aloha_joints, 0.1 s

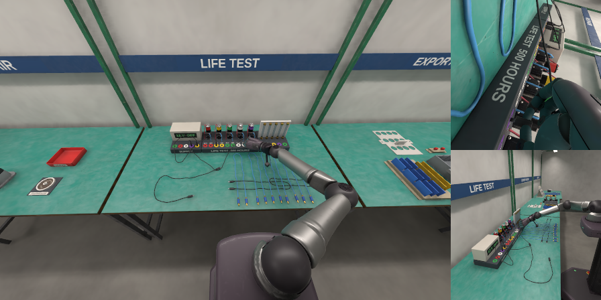R joints 55 100 76 77 -19 16 -154, 746 -33 65, 90 2 -43, 0 100 4, 1, tips 15 34 107, 19 55 109, 6 45 63, -11 43 56, -22 42 51. Torso joints 702. Base. Camera 21 150 786, 67 -2 -74, -3 -100 0
[0.969, 1.740, 1.328, 1.342, -0.335, 0.285, -2.695, 0.01, 0.015, 0.034, 0.107, 0.019, 0.055, 0.109, 0.006, 0.045, 0.063, -0.011, 0.043, 0.056, -0.022, 0.042, 0.051, 0.702, 0.000, 0.000, 0.000]

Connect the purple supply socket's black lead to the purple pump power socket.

[0.971, 1.763, 1.332, 1.327, -0.342, 0.296, -2.711, 0.00, 0.021, 0.061, 0.087, 0.026, 0.028, 0.086, 0.006, 0.045, 0.063, -0.011, 0.043, 0.056, -0.022, 0.042, 0.051, 0.702, 0.000, 0.000, 0.000]
